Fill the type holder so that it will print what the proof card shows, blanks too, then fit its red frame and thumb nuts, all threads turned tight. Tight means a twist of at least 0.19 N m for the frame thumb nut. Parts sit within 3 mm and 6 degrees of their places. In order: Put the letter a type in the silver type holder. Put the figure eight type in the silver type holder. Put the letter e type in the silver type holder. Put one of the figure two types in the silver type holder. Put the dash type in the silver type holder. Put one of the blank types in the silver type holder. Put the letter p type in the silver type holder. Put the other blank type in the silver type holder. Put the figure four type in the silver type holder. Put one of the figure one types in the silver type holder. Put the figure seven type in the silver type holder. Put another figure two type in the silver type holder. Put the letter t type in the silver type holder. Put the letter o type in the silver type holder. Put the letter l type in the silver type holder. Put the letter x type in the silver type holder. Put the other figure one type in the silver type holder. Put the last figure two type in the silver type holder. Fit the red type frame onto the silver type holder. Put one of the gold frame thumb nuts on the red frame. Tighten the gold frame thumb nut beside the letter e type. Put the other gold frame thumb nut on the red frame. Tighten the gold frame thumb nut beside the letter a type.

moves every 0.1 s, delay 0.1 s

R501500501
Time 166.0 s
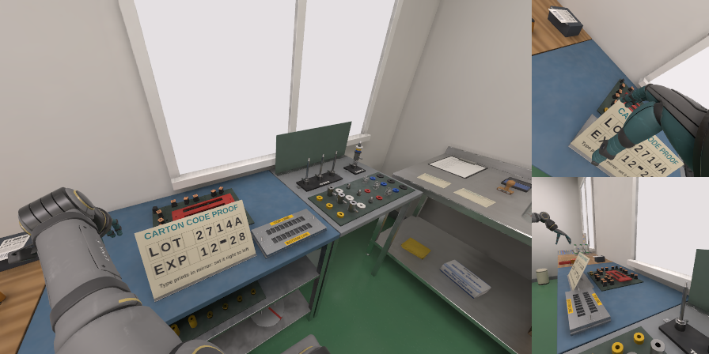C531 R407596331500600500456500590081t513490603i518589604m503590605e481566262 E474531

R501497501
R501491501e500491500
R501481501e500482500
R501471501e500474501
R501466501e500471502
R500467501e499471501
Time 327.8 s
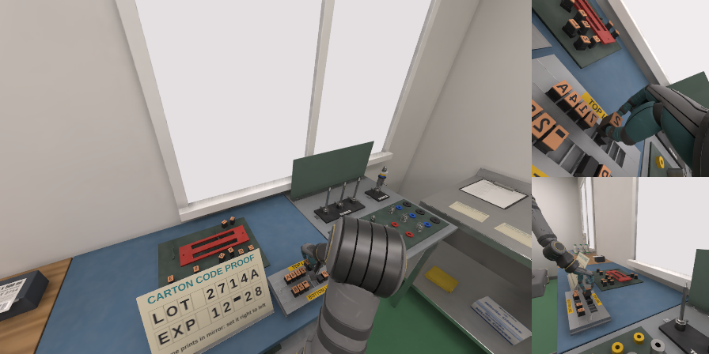C531 R539663368508599510455495589009t513523604i513553605m505538552e532556296 E474531

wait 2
R499508501497501499500
R499516502496501497500
R499521502495501497500
R499520503
R498514503
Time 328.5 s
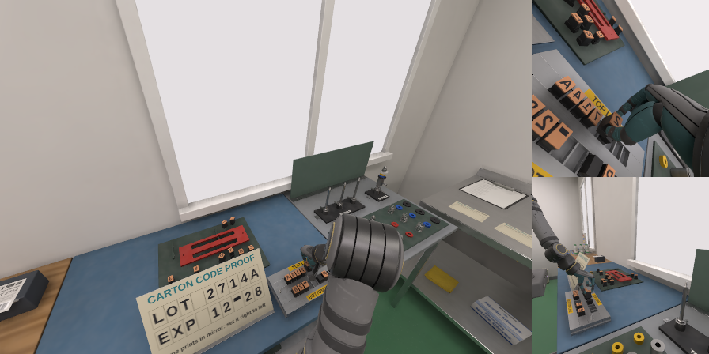C531 R539667369510599507456499590009t513523604i513553605m505538552e533557299 E474531

R498508503500500500500
R499504502503500502500
R500502499506499503500e508502500
R501502497508499503500
R501501496509499502500
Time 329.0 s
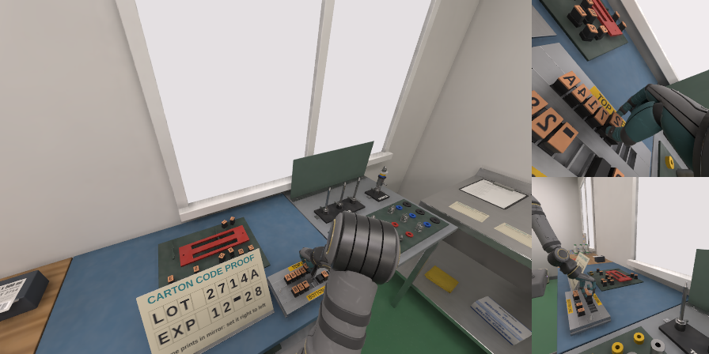C531 R539670369510599507456498590009t513523604i513552605m505538552e535559302 E474531

R500501496507500502500
R499501497503500503500
R500502499499500506500
R503504502496500509500
R505505503495500510500
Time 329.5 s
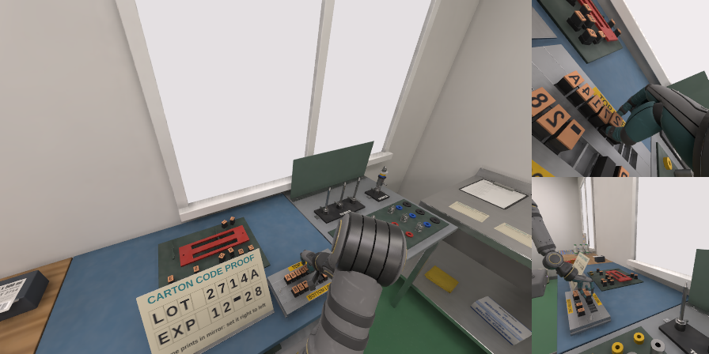C531 R539671368506599515455489589009t513524604i513553605m505538552e537560302 E474531

R505507502495500509500
hold
R502503501
hold
hold
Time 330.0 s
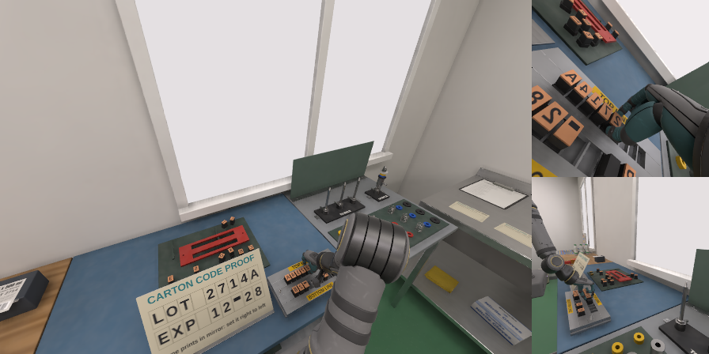C531 R540673368496599510456489589009t513524604i513553605m505538552e540562304 E474531

hold
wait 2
R499500500
hold
R499500501
hold
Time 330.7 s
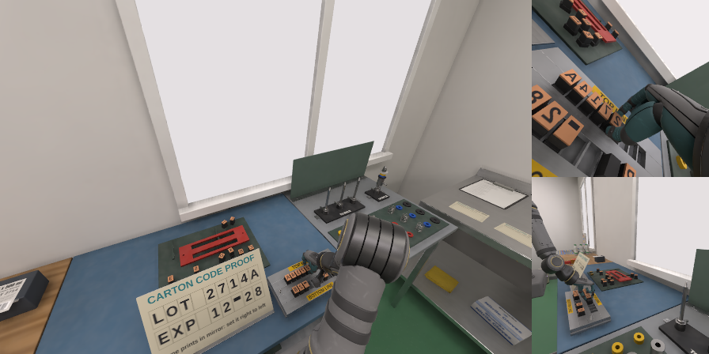C531 R540673368495599510456489589009t513524604i513553605m505538552e541562304 E474531

hold
hold
Rt501512497i502489497
R500499500t500504499i500496499
R500498500t500499500i500501500
R500496500t500499500i500501500
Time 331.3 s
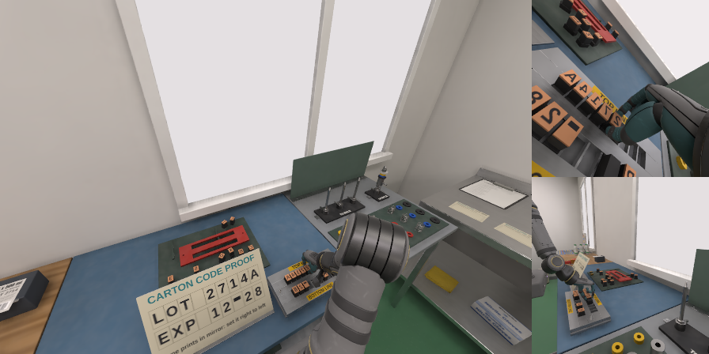C531 R540673369496599510456489589010t513523604i513553605m505538552e541562305 E474531

R500488500t500498500i500502500
R498478501499501500500t500498500i500502500
R494470507496503500500t500497500i500503500
R487467513492505500500i500503500m500500501
R477468523486510500500i500503500m500499505
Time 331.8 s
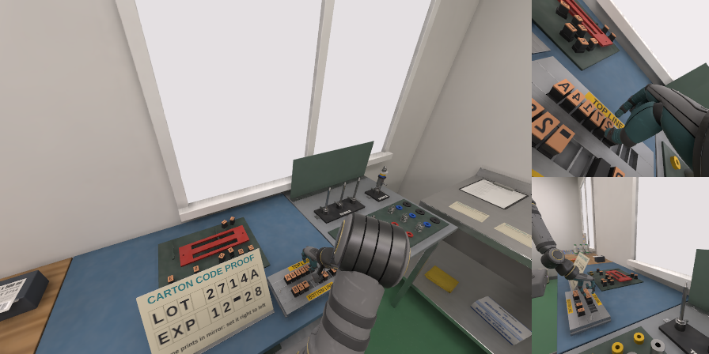C531 R539667369495600508458491590015t512520604i513557605m505538552e538560301 E474531

R468470530482515499500m500498506
R458474535482522498500m500499507
R451477537484528497500i500501500m500500505
R446483536488533496500m500500502
R443489532493536494500m500500502
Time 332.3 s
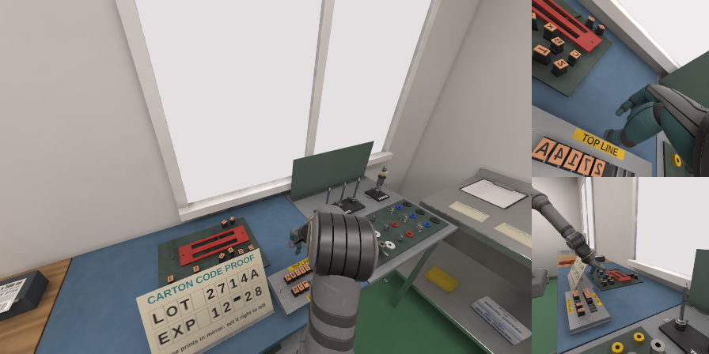C531 R526656380496599487479512597017t512519604i513560605m505536560e526557301 E474531

R441497526497537492500m500500502
R441503519501538490500
R442509512503538489500
R443512504504538488500
R444515496504537488500e416544486
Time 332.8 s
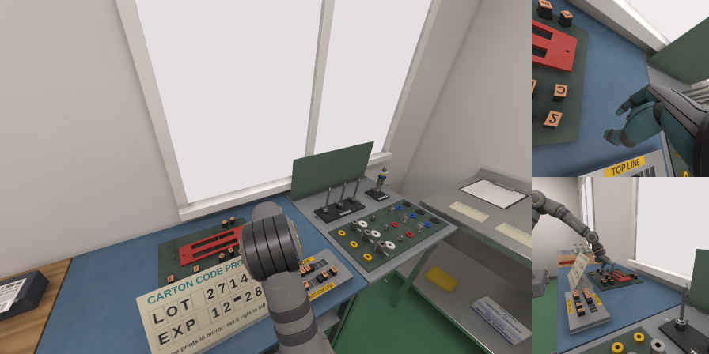C531 R505657388499599483529516594017t512519604i513560605m506536562e501562305 E474531

R445518487504537488500
R448519480504536489500
R452519476504534490500
R461517476503529491500
R472514480502522493500
